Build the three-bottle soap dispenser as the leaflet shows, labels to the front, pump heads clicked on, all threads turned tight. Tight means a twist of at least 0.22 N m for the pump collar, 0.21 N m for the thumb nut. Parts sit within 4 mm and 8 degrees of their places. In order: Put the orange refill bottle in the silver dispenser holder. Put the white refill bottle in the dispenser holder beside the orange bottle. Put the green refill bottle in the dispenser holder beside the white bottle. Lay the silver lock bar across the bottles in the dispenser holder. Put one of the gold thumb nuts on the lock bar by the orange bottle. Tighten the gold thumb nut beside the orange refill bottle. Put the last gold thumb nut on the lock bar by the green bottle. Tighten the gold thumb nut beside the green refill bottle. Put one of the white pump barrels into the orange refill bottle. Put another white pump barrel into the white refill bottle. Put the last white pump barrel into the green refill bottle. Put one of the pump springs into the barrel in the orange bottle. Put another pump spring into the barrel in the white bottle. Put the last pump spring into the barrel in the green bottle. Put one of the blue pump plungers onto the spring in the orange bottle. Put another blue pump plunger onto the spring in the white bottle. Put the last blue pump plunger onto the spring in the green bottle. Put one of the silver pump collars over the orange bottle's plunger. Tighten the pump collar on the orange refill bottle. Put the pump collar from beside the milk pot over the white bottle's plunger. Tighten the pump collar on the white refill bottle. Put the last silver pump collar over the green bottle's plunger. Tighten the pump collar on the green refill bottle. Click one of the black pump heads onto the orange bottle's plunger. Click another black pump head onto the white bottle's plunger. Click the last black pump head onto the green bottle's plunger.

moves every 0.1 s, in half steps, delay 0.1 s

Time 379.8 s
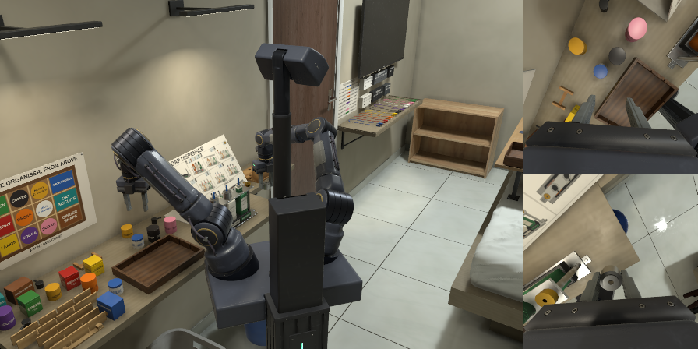C524 R499716701500600499589500545037e552635648 L377699618501600500599499486055e402611550

R480436479500442500500e499488494
R471452473500420500500e495494495
R466460470500408500500e491496496
R463466465500402500500e490498498
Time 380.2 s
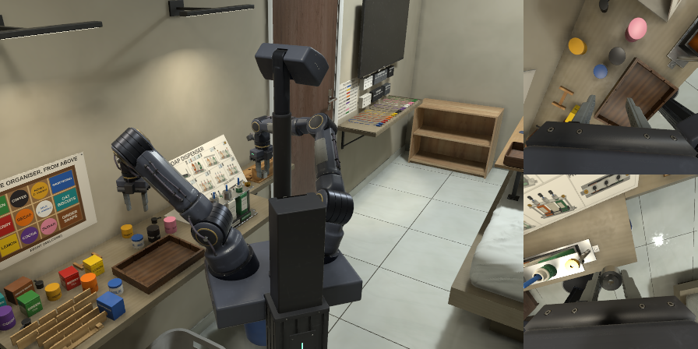C524 R494702698500600499567500574037e552631645 L377699618501600500599499486055e402611550

R464466466500402500500
R464468466500400502500
R464468468500402502500
R463466465500400500500
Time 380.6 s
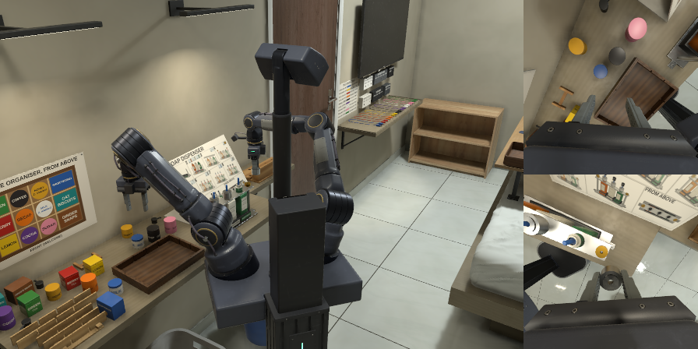C524 R487695691500600500503500600037e550631645 L377699618501600500599499486055e402611550

R464466468500402500500
R464466468500402500500e481508502
R464466466500400502500
R464468466500400502500
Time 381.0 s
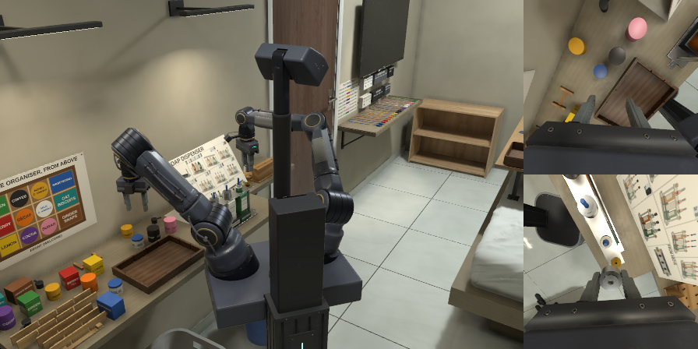C524 R478688685500600499438501578037e546631645 L377699618501600500599499486055e402611550

R464470468500402502500
R470494471502416500500
R478520477502436500500
R489540485500462500500
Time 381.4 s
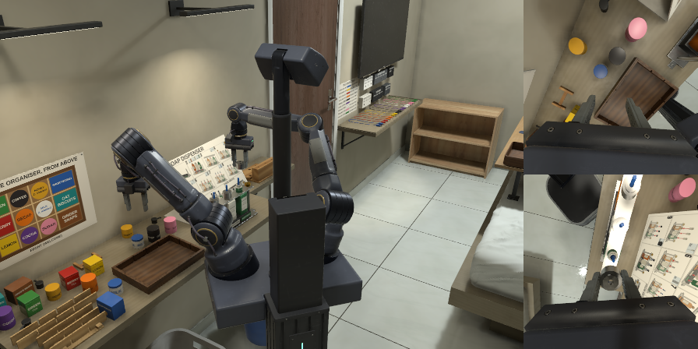C524 R471684678500600500403500523037e542631644 L377699618501600500599499486055e402611550

R497542495e501524515
R502528498
R502510498500500502500
hold
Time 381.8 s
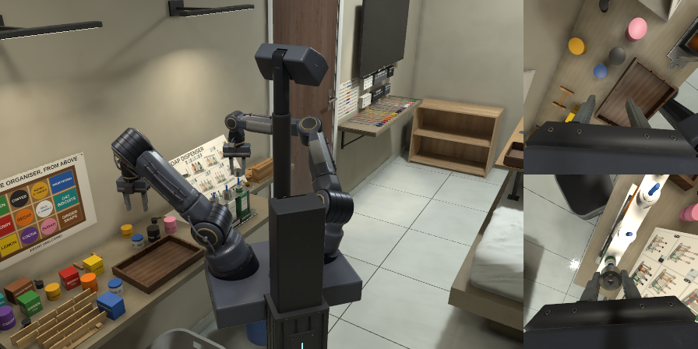C524 R469691677500600499400500506037e542635646 L377699618501600500599499486055e402611550

hold
R502500498
R502504498502500498500
R502508498
